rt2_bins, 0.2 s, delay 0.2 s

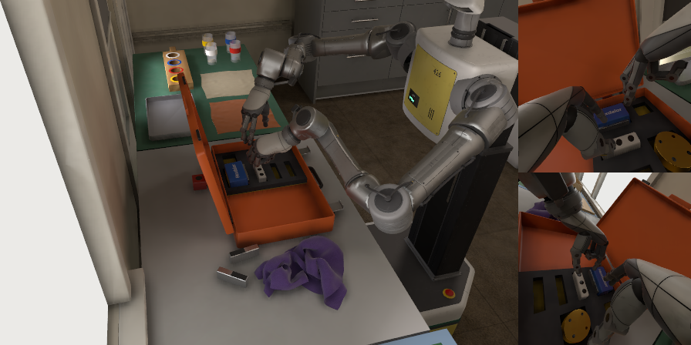R 634 -134 135, -2 0 -100, 74 67 -1, 102, tips 9 -8 134, 26 111 135, 7 110 136, -11 43 71. L 653 -32 95, 11 -38 -92, -99 -9 -8, 20, tips 14 -25 134, 17 -76 135, 7 -47 80, -11 -44 71. Base. Camera 927 1069 938, -19 -76 -62, -97 24 0

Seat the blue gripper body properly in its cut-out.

0 140 139 124 129 128 157 1 128 128 128 128 128 128 128 128 128 128 128 128 139 165 128 129 130 149 206 128 128 128 128 128 128 128 128 128 128 128 128 128 128 128
